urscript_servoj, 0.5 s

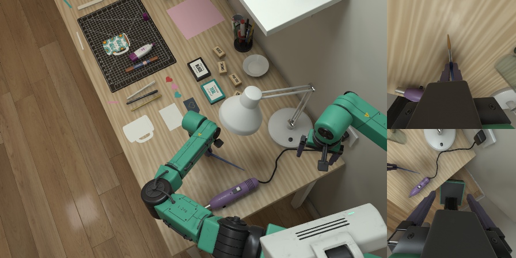R joints 100 14 -82 82 -82 102 -111, 389 40 319, 0 0 -100, 0 -100 0, 80. L joints 24 68 -40 92 78 -76 94, 415 390 38, -3 -16 -99, 98 -18 0, 8. Torso joints 781. Camera -66 151 1423, 36 21 -91, 31 -95 -10
servoj([1.7427, 0.2478, -1.4287, 1.4301, -1.4295, 1.7742, -1.9332]) # right
rq_move(0) # right
servoj([0.4156, 1.1912, -0.7041, 1.6121, 1.3673, -1.3238, 1.6399]) # left
rq_move(231) # left
set_torso([0.781])

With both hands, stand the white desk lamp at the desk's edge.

servoj([1.7424, 0.2473, -1.4289, 1.4289, -1.4296, 1.7741, -1.9340]) # right
servoj([0.3755, 1.1598, -0.7185, 1.6139, 1.3291, -1.2608, 1.7511]) # left
rq_move(148) # left
